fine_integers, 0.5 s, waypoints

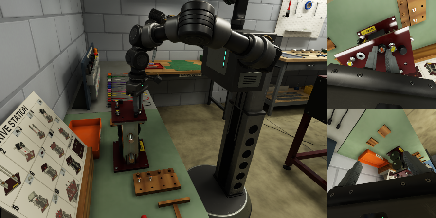R 454 -334 1123, 25 40 -88, -85 53 0, 100. L 569 178 1024, 0 0 -100, 58 81 0, 20. Camera 667 950 1394, -24 -87 -43, -97 24 4
45446,-33359,112258,-12989,23579,3276,9963,56923,17822,102387,9555,29916,-18,1986

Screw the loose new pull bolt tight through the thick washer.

45447,-33329,112249,-12840,23651,3237,9963,56948,17838,102369,8200,30319,-15,786
